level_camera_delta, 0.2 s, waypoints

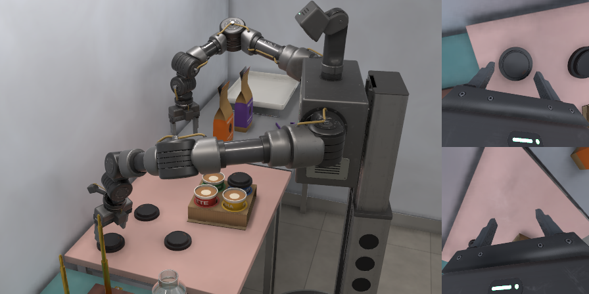R -135 901 1790, 0 100 0, 85 0 53, 82. L -341 998 1306, -21 96 20, 68 0 73, 84. Base. Camera 1058, 0 47 88, 100 -1 0

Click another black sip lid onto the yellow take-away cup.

R500500500500500501500 L494526508499501499496 B499500500
